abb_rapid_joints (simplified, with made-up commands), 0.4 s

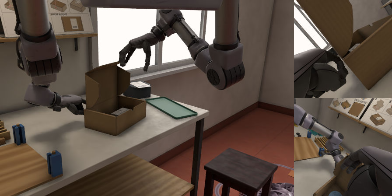R joints 5 18 125 63 -95 -19, 412 -176 268, -15 30 -94, 60 78 15, 74, tips 15 3 125, 25 92 125, 5 92 125, -15 92 122, -37 91 108. L joints 32 -8 39 61 -58 -95, 558 -4 32, 15 -39 -91, -32 85 -42, 0, tips 33 -78 94, 26 -110 121, 5 -40 64, -11 -37 58, -27 -36 54. Torso joints 578. Base. Camera -510 281 472, 83 -46 -31, -48 -88 3
T_ROB_R: MoveAbsJ [4.8,18.0,124.8,62.7,-95.1,-19.4], v10, fine, tool0;
T_ROB_R: g_MoveTo 74.3;
T_ROB_R: Set_thumb [15.5,2.6,124.5];
T_ROB_R: Set_index [24.6,91.7,125.3];
T_ROB_R: Set_middle [5.0,92.2,125.0];
T_ROB_R: Set_ring [-14.8,92.1,121.5];
T_ROB_R: Set_little [-37.3,91.1,108.2];
T_ROB_L: MoveAbsJ [31.9,-7.8,39.3,60.7,-58.3,-95.2], v10, fine, tool0;
T_ROB_L: g_MoveTo 0.0;
T_ROB_L: Set_thumb [33.1,-78.4,94.4];
T_ROB_L: Set_index [26.5,-110.5,121.0];
T_ROB_L: Set_middle [5.0,-40.0,63.9];
T_ROB_L: Set_ring [-11.2,-37.4,58.5];
T_ROB_L: Set_little [-26.9,-36.5,54.5];
Set_torso [577.7];
Set_base [0.0,0.0,0.0];

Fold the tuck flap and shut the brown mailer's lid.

T_ROB_R: MoveAbsJ [19.9,1.4,112.1,47.8,-110.4,-19.6], v200, fine, tool0;
T_ROB_R: g_MoveTo 65.5;
T_ROB_R: Set_thumb [15.0,10.0,124.6];
T_ROB_R: Set_index [24.5,87.0,125.3];
T_ROB_R: Set_middle [5.0,89.2,125.0];
T_ROB_R: Set_ring [-14.6,88.9,121.5];
T_ROB_R: Set_little [-36.7,89.9,108.6];
T_ROB_L: MoveAbsJ [31.8,-7.8,39.4,60.7,-58.4,-95.1], v10, fine, tool0;
T_ROB_L: Set_thumb [33.1,-78.3,94.4];
T_ROB_L: Set_index [26.7,-111.1,120.2];
T_ROB_L: Set_middle [5.0,-40.7,63.6];
T_ROB_L: Set_ring [-11.0,-37.5,58.2];
T_ROB_L: Set_little [-26.7,-35.7,54.6];
Set_base [-0.1,-0.1,0.0];
